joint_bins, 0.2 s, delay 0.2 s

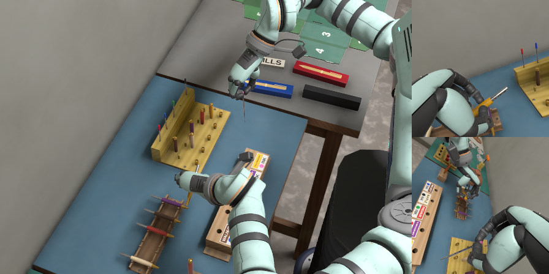R joints 87 56 -42 119 114 -96 59, 447 -57 1087, 0 0 -100, 62 79 0, 0, tips 15 31 90, 16 44 92, 5 37 54. L joints 83 75 -73 129 60 -63 121, 515 128 976, 16 -44 -89, -99 -8 -13, 0, tips 14 -30 90, 16 -47 91, 6 -37 54. Torso joints 206. Base. Camera 319 777 1999, 15 -60 -78, -97 -24 0

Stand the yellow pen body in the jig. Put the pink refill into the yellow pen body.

128 128 128 129 128 128 128 1 128 128 128 128 128 128 128 128 128 95 113 148 134 92 149 156 0 128 128 128 128 128 128 128 128 128 128 128 128 128
